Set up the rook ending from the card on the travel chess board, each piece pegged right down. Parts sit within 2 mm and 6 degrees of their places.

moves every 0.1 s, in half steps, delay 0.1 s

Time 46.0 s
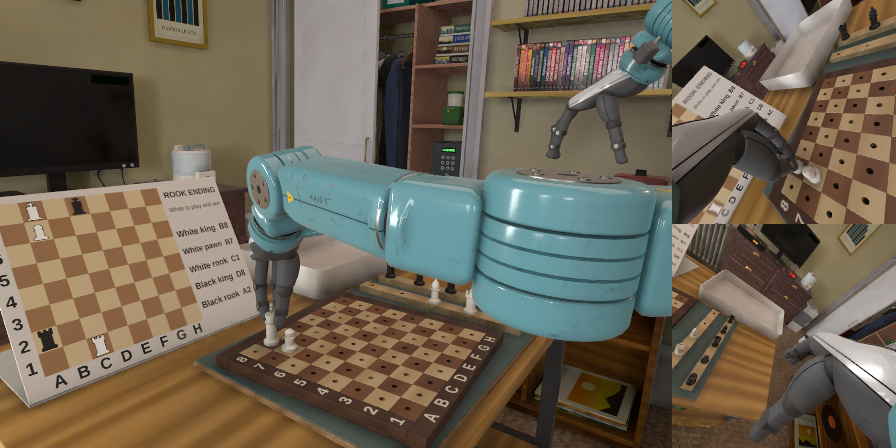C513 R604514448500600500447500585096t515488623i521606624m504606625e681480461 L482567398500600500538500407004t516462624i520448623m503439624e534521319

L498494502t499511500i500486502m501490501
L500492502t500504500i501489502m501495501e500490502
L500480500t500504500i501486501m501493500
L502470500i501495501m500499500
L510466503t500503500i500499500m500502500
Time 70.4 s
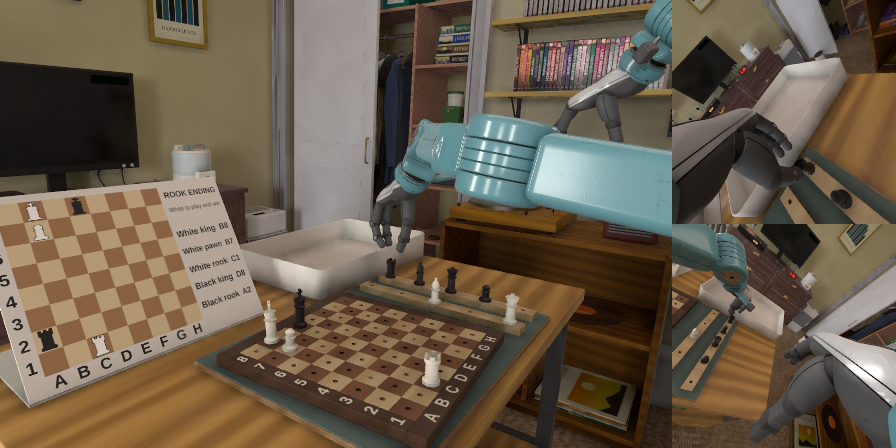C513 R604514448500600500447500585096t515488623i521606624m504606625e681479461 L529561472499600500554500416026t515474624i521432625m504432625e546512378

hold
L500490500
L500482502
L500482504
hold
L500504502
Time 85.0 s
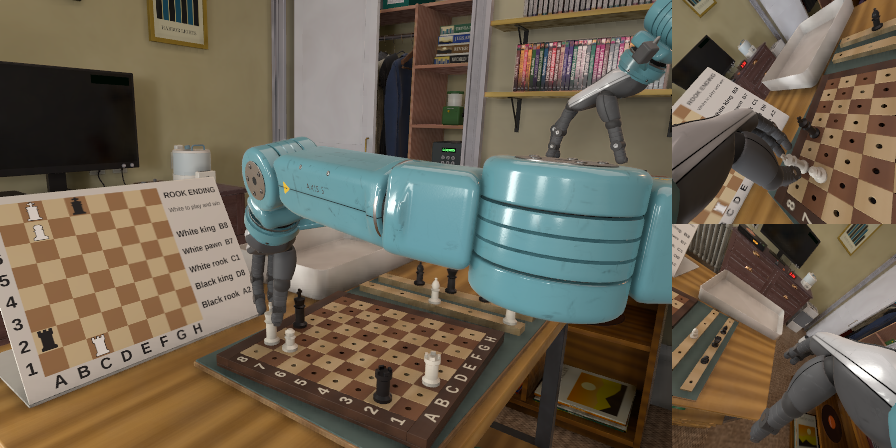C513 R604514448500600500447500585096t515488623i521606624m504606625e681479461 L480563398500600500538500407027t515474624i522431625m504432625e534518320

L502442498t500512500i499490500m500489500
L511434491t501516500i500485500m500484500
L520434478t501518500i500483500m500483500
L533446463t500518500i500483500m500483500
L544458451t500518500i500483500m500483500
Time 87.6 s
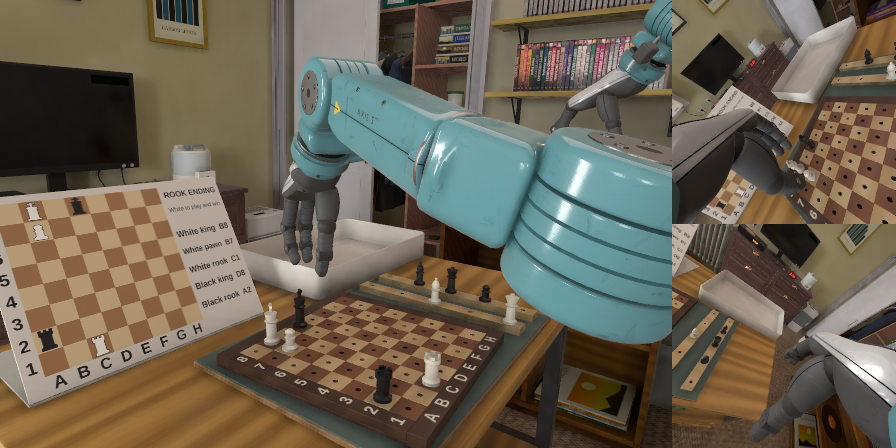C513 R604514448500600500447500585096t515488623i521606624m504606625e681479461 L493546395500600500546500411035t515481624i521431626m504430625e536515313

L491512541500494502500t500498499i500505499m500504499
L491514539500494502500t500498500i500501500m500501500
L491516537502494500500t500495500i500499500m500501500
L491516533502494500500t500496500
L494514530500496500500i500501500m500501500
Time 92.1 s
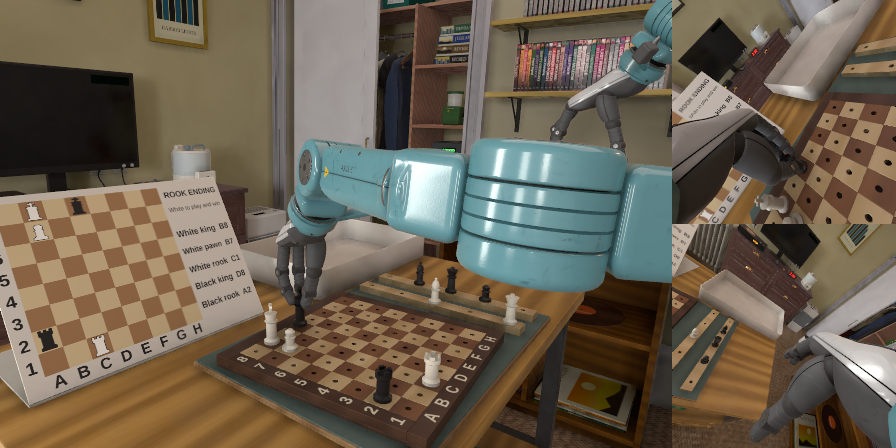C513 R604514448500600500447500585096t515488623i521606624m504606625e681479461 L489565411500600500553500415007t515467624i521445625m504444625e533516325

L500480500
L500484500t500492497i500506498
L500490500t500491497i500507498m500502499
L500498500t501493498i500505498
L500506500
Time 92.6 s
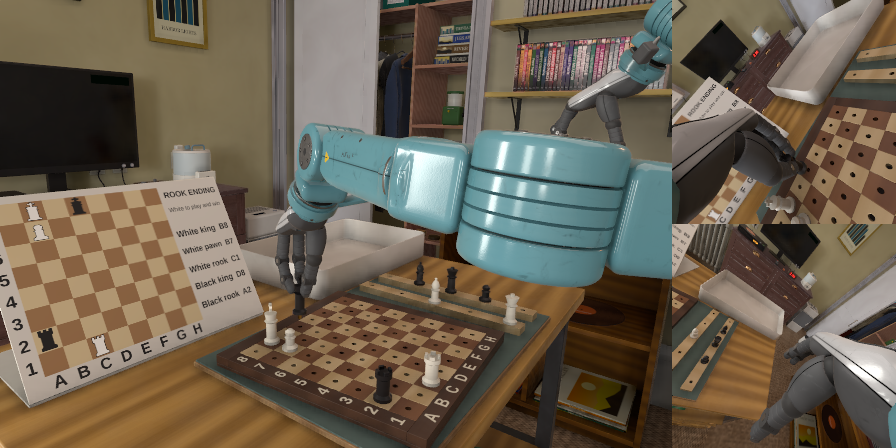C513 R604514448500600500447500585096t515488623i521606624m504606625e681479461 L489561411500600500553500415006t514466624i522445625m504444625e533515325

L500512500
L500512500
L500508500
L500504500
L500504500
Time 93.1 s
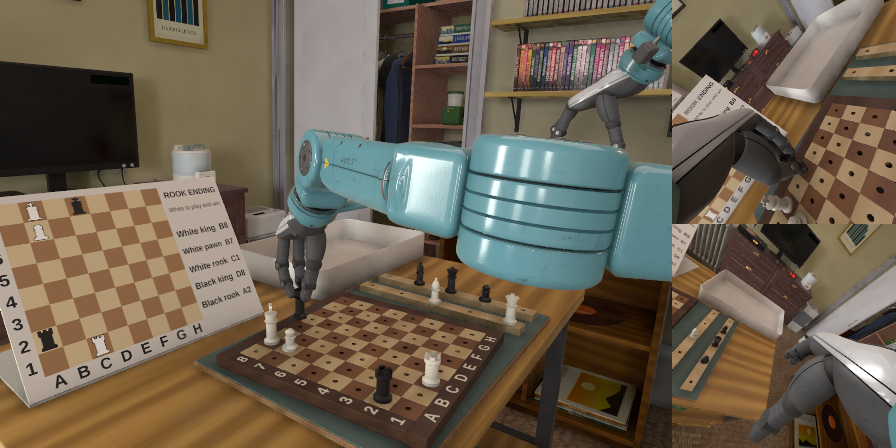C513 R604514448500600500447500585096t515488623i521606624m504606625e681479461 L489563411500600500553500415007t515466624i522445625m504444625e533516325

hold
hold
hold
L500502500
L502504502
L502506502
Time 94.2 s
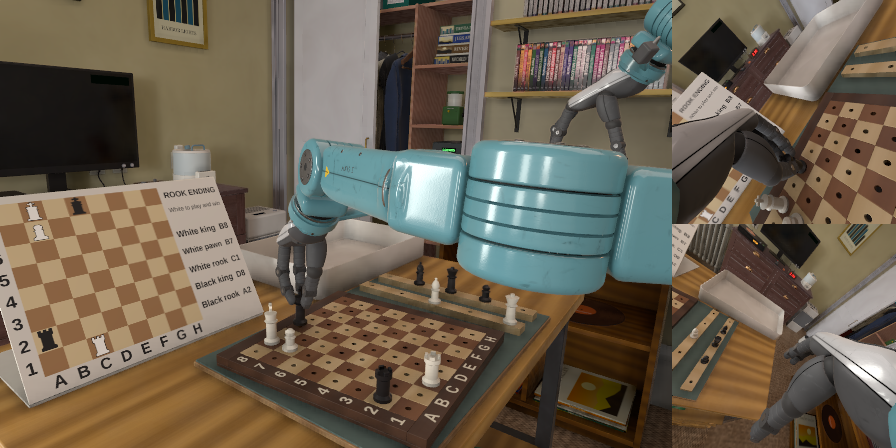C513 R604514448500600500447500585096t515488623i521606624m504606625e681479461 L489565411500600500553500415007t515466624i522445625m504444625e533516325

Lt502492498i499506498
Lt502491498i499507498
L500504500t502490498
L500510500t502490497
L500514498i499507497
L498516498
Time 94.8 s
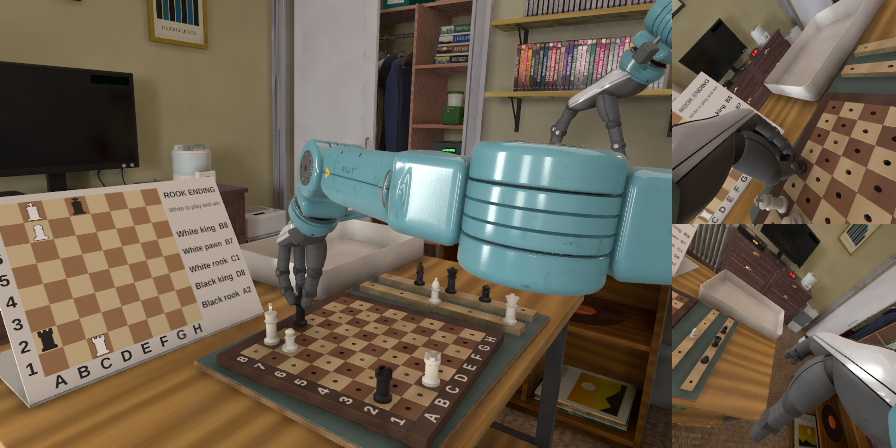C513 R604514448500600500447500585096t515488623i521606624m504606625e681479461 L489566411500600500553500415006t515466624i521445625m504444625e533517325

L498516498
hold
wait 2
L500508498
L500506498t501493498i499505498
L500504498t500498500i500502500m500501500
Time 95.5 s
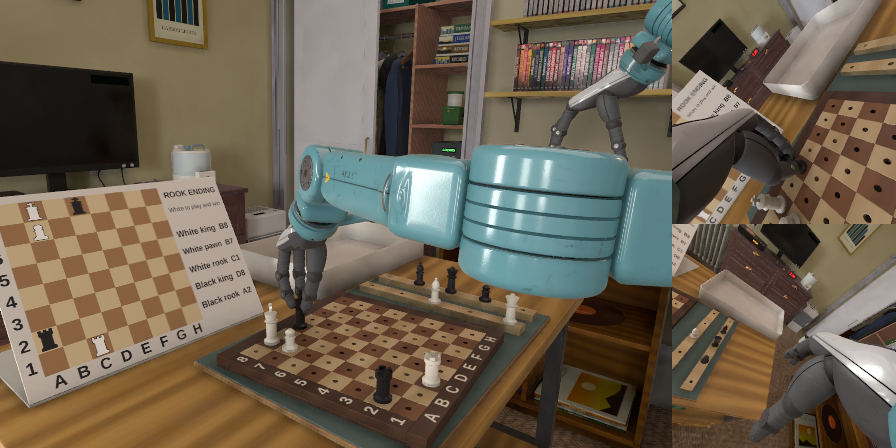C513 R604514448500600500447500585096t515488623i521606624m504606625e681480461 L489567411500600501553501415006t515466624i521445625m504444624e533517325

L500502498t500501500i500499500m500499500
Lt500501500
Lt500502500i500498500m500498500
Lt500502500i500498500m500497500
Lt500505500i500492500m500492500
Lt501507500i500487500m500489500
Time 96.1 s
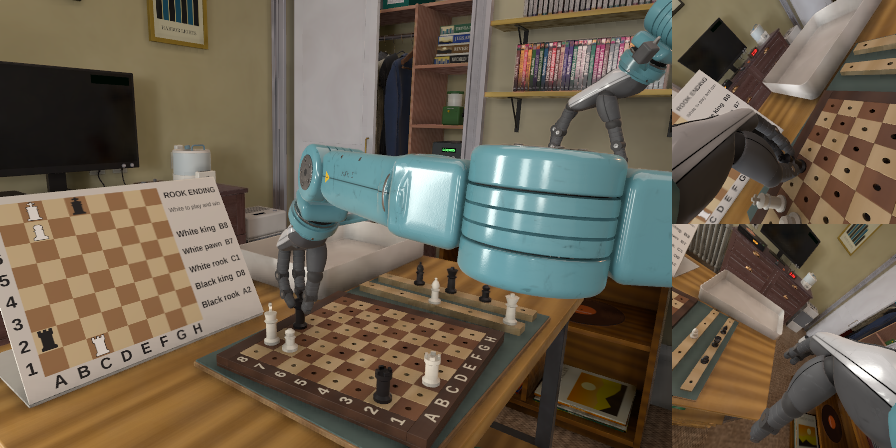C513 R604514448500600500447500585096t515488623i521606624m504606625e681479461 L489567411500600500553500415014t514470624i521442625m504439624e533517325

Lt501505500i500486500m500492501
Li500494500
Li500500501
L500492500t500499500i500503500m501501500
L500480500
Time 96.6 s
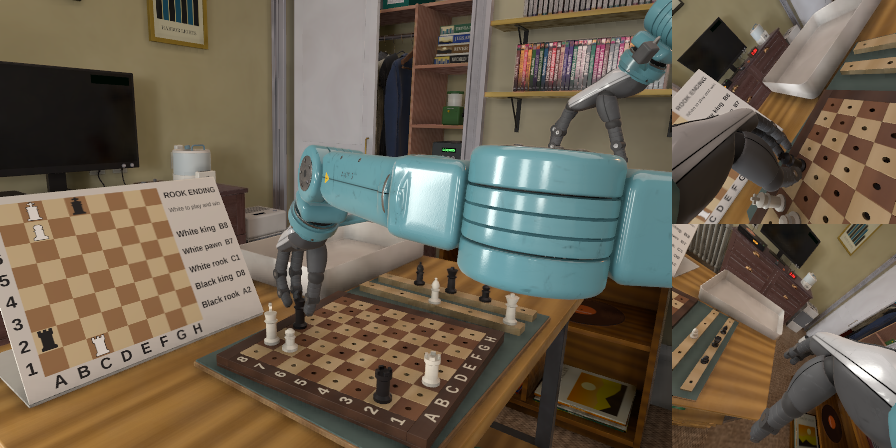C513 R604514448500600500447500585096t515488623i521606624m504606625e681479461 L489567411500600500553500415028t515475624i521431626m504431625e533517325

L500464500
L500450500
L495450494500502500500
L486462481500508500500
L475476464500516500500
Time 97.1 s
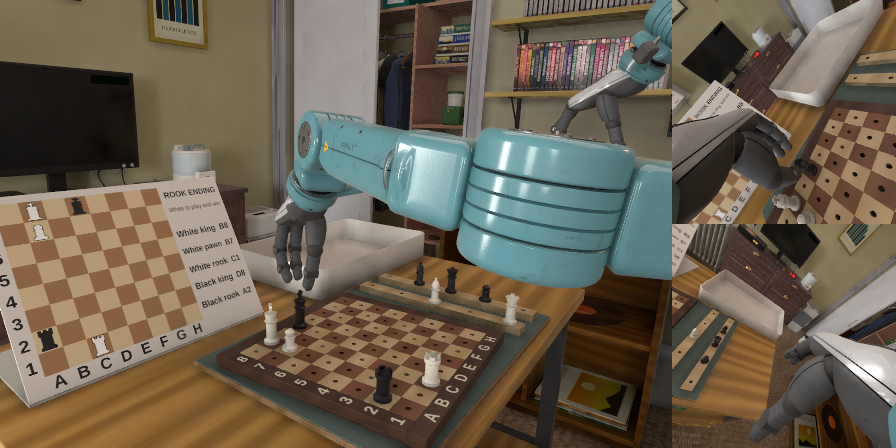C513 R604514448500600500447500585096t515488623i521606624m504606625e681479461 L488557410500600500552500414026t515473624i521433625m504432625e534515325

L466490451500520500500e503498482
L464500449500518500500
L471500459500514500500
L484502477500508500500
L493504491
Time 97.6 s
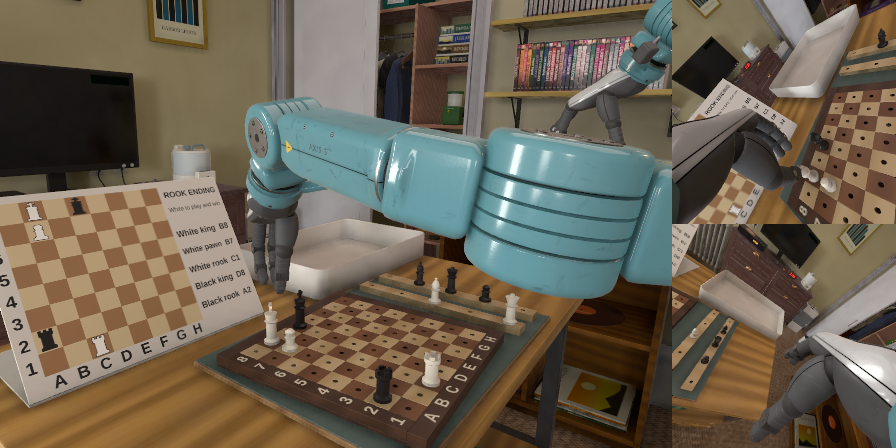C513 R604514448500600500447500585096t515488623i521606624m504606625e681479461 L480555398500600501538500408026t515473624i521433625m504432625e534515322

L498506498
hold
hold
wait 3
L500502500
hold
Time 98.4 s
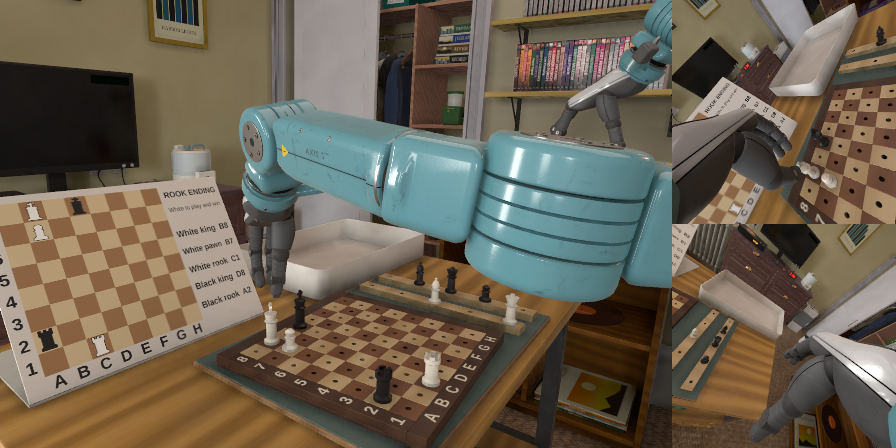C513 R604514448500600500447500585096t515488623i521606624m504606625e681479461 L480555398500600500538500408026t515473624i521433625m504432625e534515321

hold
hold
L500514502
L502528502t500498500i500501500m500502500
L502540500i499500500m500501500
L500542500t500494499i500503500m500502500
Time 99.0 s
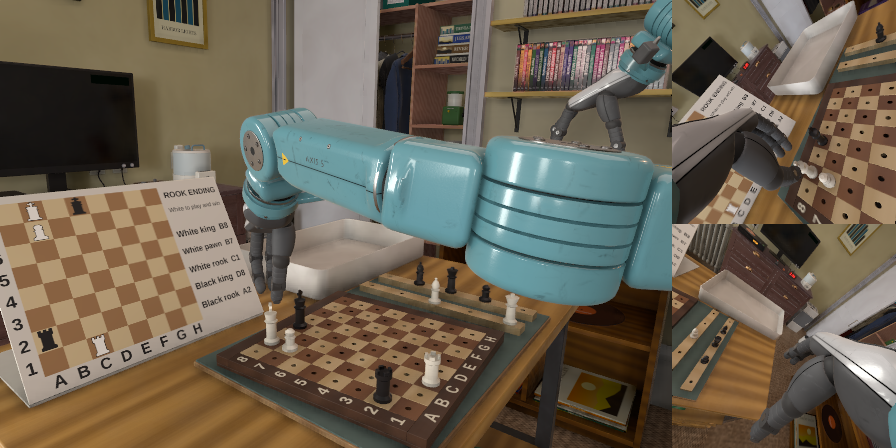C513 R604514448500600500447500585096t515488623i521606624m504606625e681479461 L480559398500600500538500408024t515473624i521433625m504433625e534517321

L500536500t500497500m500504500
L500526500t500497500i500503500m500505500
L500514500t500498501i500503501m500505500
Lt500497500i500503500m500505500
Lt499497500i500505500m500505500
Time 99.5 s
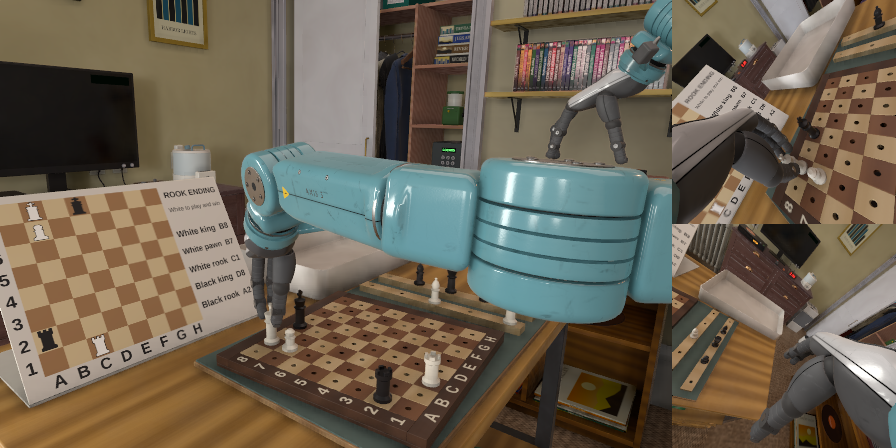C513 R604514448500600500447500585096t515488623i521606624m504606625e681479461 L480567398500600500538500408016t516468624i521436625m505439625e534519321

Lt499496500i500506500m500505500
Lt500501500m500501500
Li500505500
L500498500i500506500
Lt500499500i500503500m500501500
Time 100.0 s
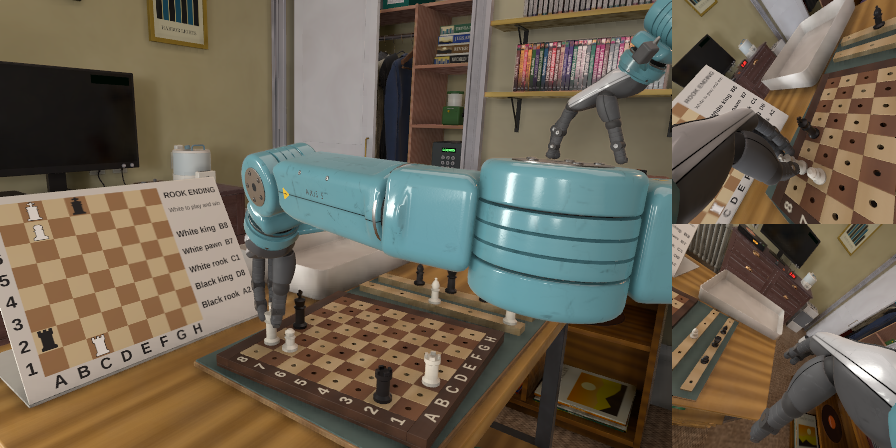C513 R604514448500600500447500585096t515488623i521606624m504606625e681479461 L480566398500600500538500408010t515468625i521444626m504442626e534519321

L500498500t500494499i500502499m500502499
Lt500491498i500502498m500503499
Lt500493498m500502499
hold
L500498500t500493498i499504499m500503499
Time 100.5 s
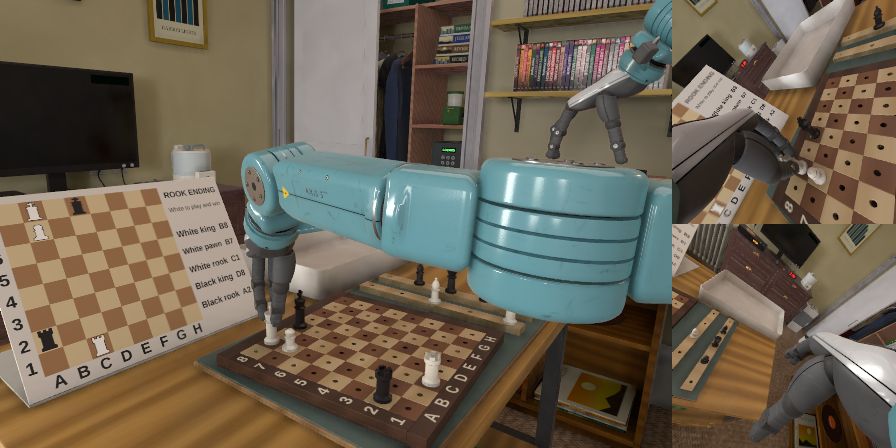C513 R604514448500600500447500585096t515488623i521606624m504606625e681479461 L480566398500600500538500408007t515466624i521445625m504443626e534519321

L500496500
hold
hold
L500498500
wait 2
L500494500
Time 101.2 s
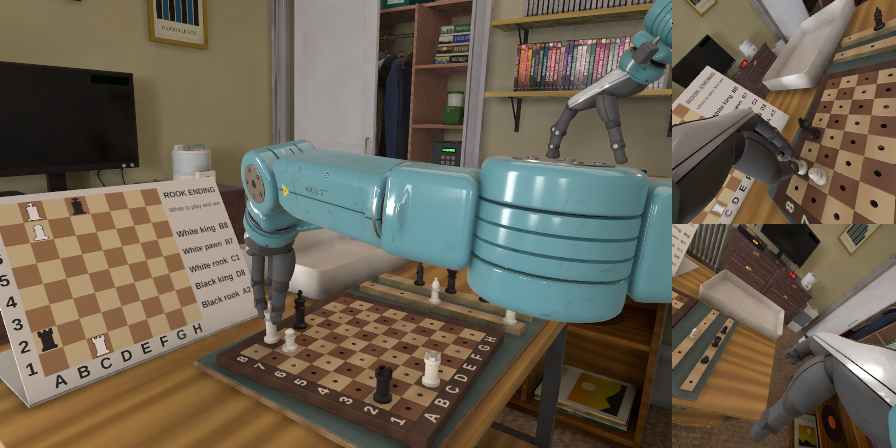C513 R604514448500600500447500585096t515488623i521606624m504606625e681479461 L480566398500600501538500408007t515466624i521445626m504443626e534519321

L500486500
L500480500
L500478500
L500484500t500492498i500505498m500504498
L500490500t500491497
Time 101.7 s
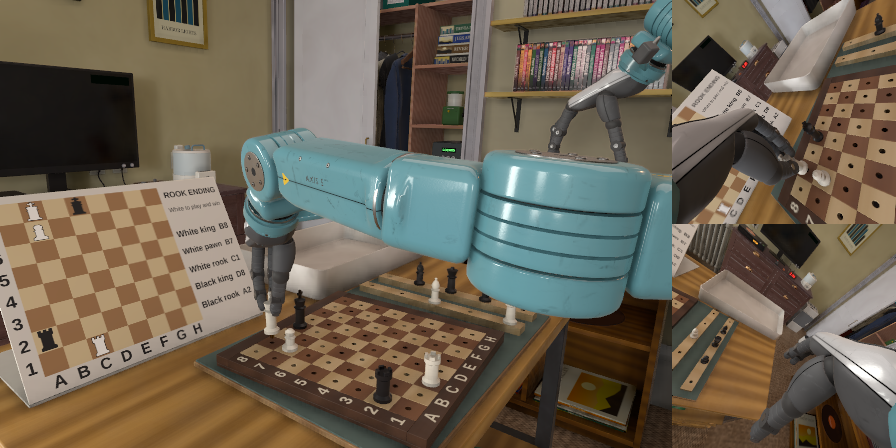C513 R604514448500600500447500585096t515488623i521606624m504606625e681479461 L480562398500600500538500408007t515466624i521445626m504443626e534517321

L500500500t500493498i500504498
L500508500m500503499
L500512500
L500510500
L500508500
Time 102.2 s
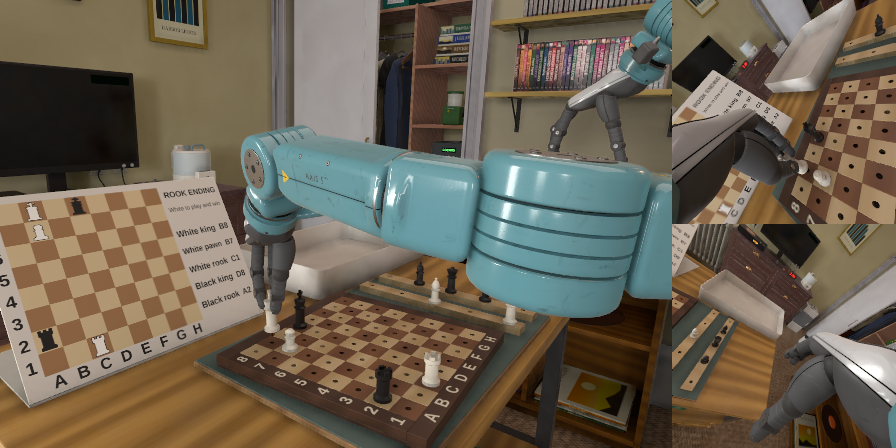C513 R604514448500600500447500585096t515488623i521606624m504606625e681479461 L480562398500600500538500408006t516466624i521445625m504443625e534518321

L500506500
hold
L500502500
hold
hold
hold
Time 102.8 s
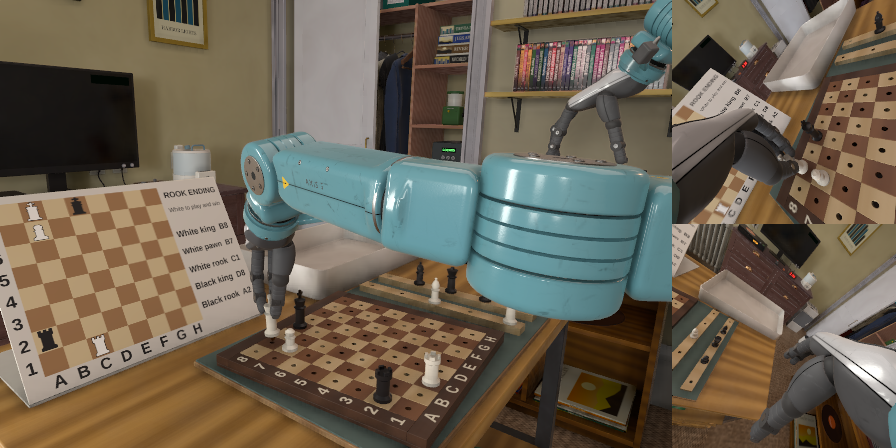C513 R604514448500600500447500585096t515488623i521606624m504606625e681479461 L480564398500600500538500408006t516466624i521445625m504443625e534518321

L500502498
hold
L498504498
L500508500
L502510500
L504510498
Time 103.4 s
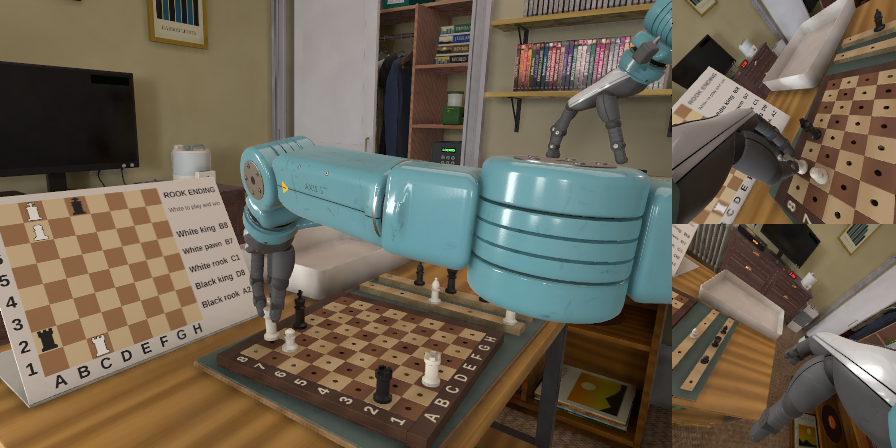C513 R604514448500600500447500585096t515488623i521606624m504606625e681479461 L480565398500600501538500408006t515466624i521445625m504443625e534519320

hold
hold
L502504500498502500500t500491497i499505498m501504498
Lt500490497i499506498
hold
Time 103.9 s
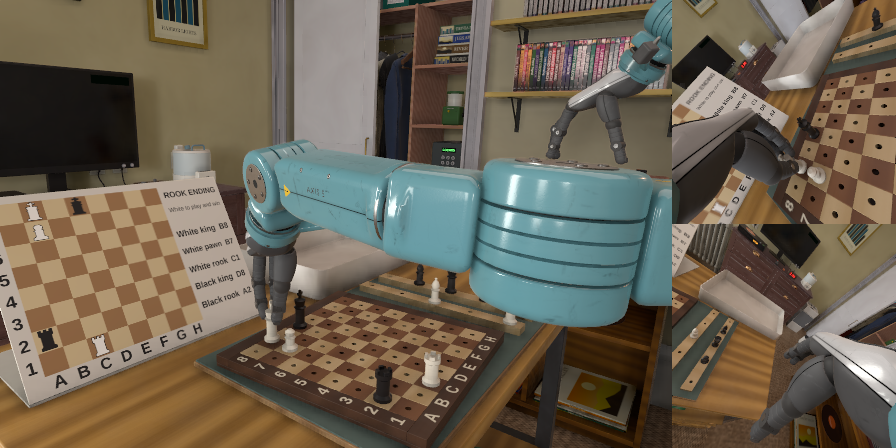C513 R604514448500600500447500585096t515488623i521606624m504606625e681479461 L481566398500600500538500407006t516465624i521445625m504443625e534519320

L500504500
L500510498
L500516498
L500518498
L500518498
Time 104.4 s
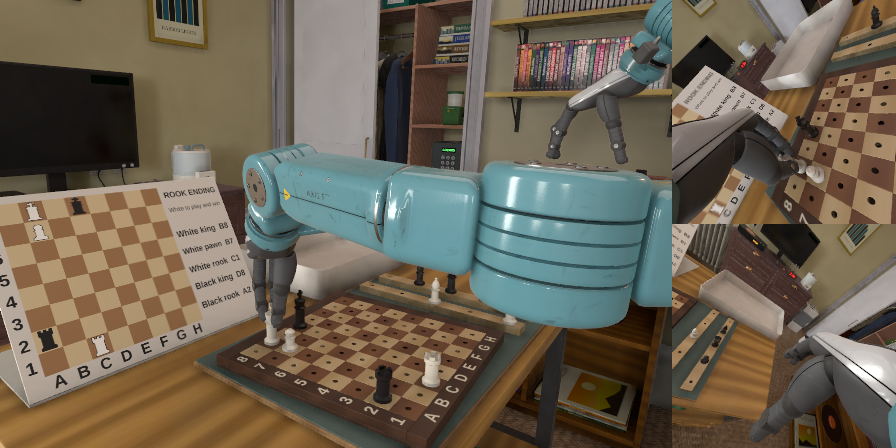C513 R604514448500600500447500585096t515488623i521606624m504606625e681479461 L481567398500600501538501407006t516465624i521445625m505444625e534519320

hold
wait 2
L500510496
L500508498t499493498i500504499m500503499
L500504498t500498500i500501500m500501500
Lt500501500i500499500m500499500
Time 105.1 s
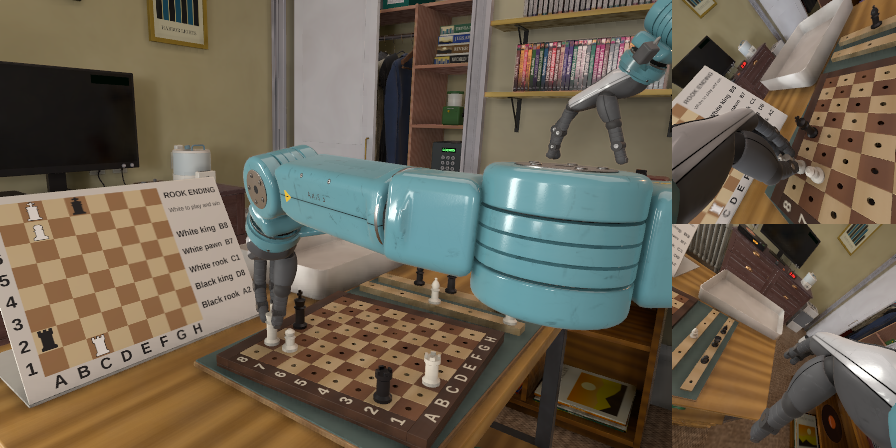C513 R604514448500600500447500585096t515488623i521606624m504606625e681480461 L481567398500600500538501407006t515466624i521445625m504443625e534519320

L500504498t500501500
Lt500502500i500498500m500498500
Lt500503500i500497500m500497500
Lt500506500i500492500m500493500
Lt500507500i500486500m500489500
Lt500505500i500486500m500489500
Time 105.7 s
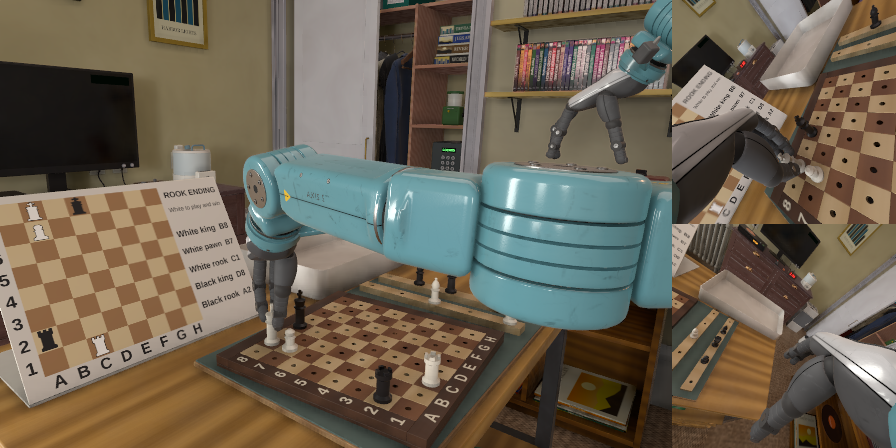C513 R604514448500600500447500585096t515488623i521606624m504606625e681479461 L481567397500600500538500407017t515471624i521440625m504437625e534519320

Li500493500m500495501
Lt500502500i500499500
L500498502
hold
L500498502
hold
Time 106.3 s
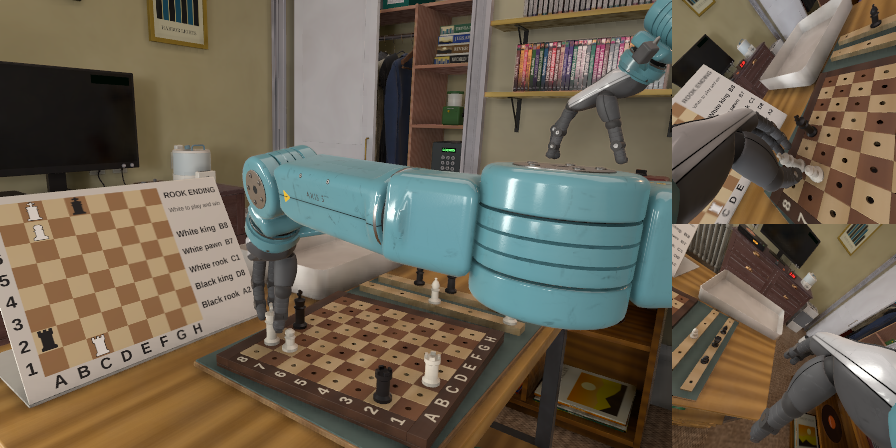C513 R604514448500600500447500585096t515488623i521606624m504606625e681479461 L481567398500600500538500407030t515476624i521430625m504430626e534519320

hold
hold
L500486500e502488498
L500470500t500503500i500497501m500497500
L500452500t500509500i500492501m500492500
L500442498t500514500i500487500m500487500
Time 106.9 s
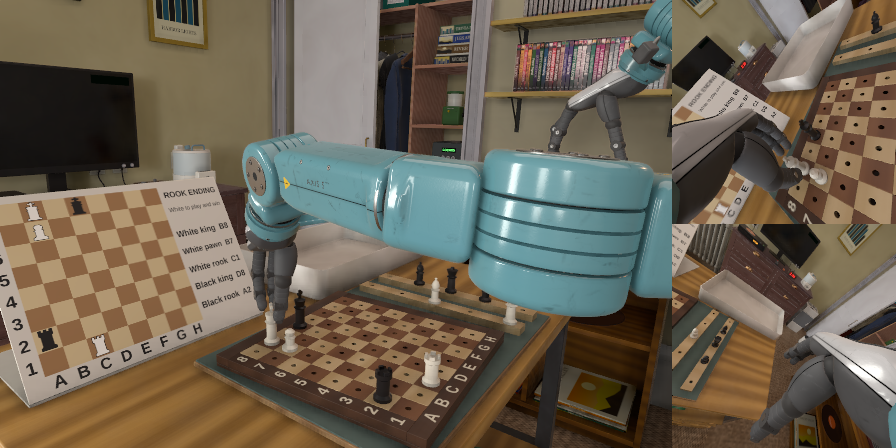C513 R604514448500600500447500585096t515488623i521606624m504606625e681479461 L481561398500600500538500407037t515479624i521427626m504427626e534517321

L507432491t500517500i500484500m500484500
L518432479t500518500i500483500m500483500
L533442465t500518500i500483500m500482500
L544456453t500516499i500484499m500482500
L549470446t500511498i500490498m500488499
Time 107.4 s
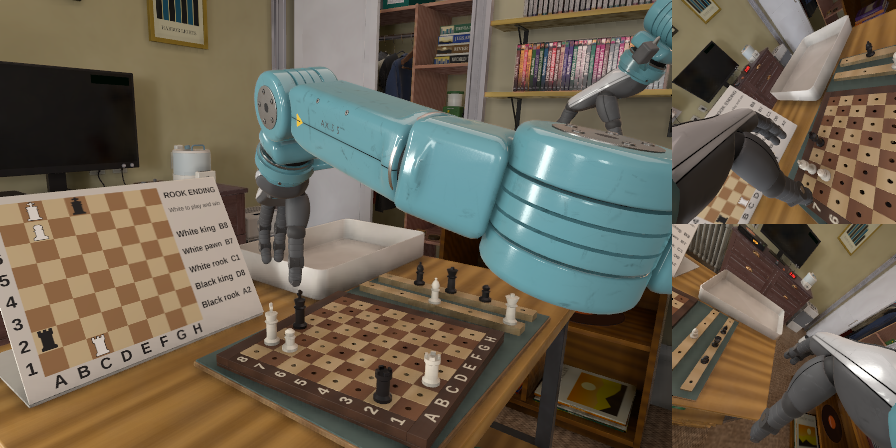C513 R604514448500600500447500585096t515488623i521606624m504606625e681479461 L487545391500600500538500407092t515507624i521399626m504399626e536515313

L548476448
L538484457i500498499
L527490470i500499500
L513496485
hold
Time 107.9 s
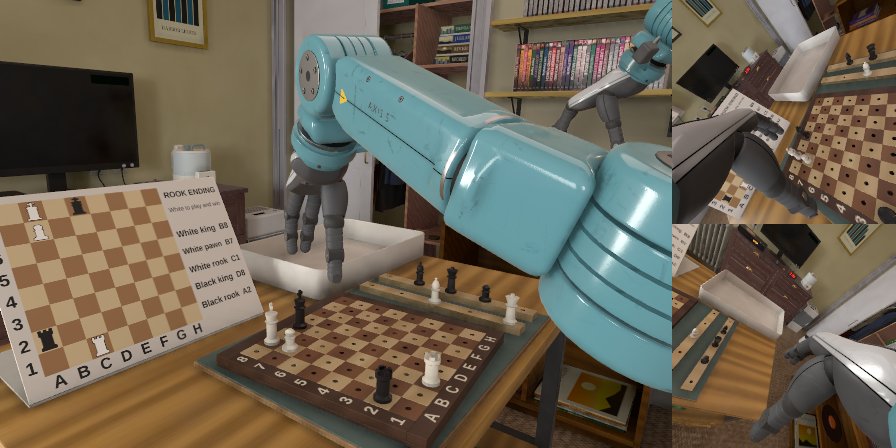C513 R604514448500600500447500585096t515488623i521606624m504606625e681479461 L496541381500600500538500407096t515512623i521394624m504394625e540518302

hold
hold
hold
hold
hold
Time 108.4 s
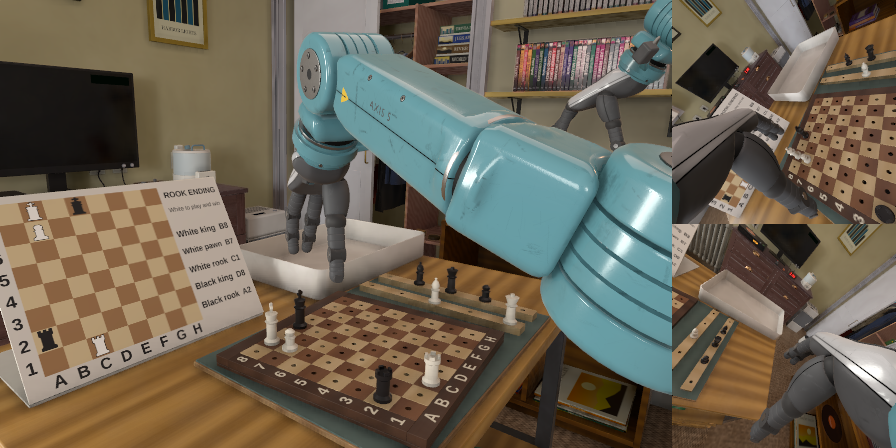C513 R604514448500600500447500585096t515488623i521606624m504606625e681479461 L496541381500600500538500407096t515512623i521394624m504394625e540518302

hold
hold
hold
hold
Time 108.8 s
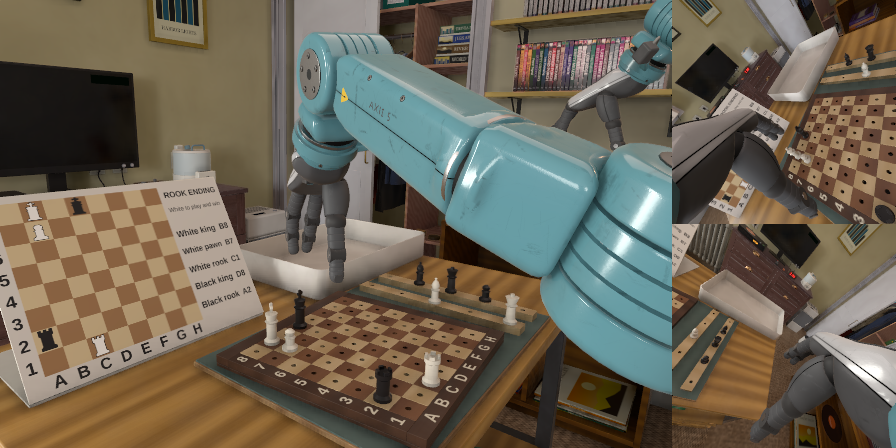C513 R604514448500600500447500585096t515488623i521606624m504606625e681479461 L496541381500600500538500407096t515512623i521394624m504394625e540518302

hold
hold
hold
hold
hold
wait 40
done
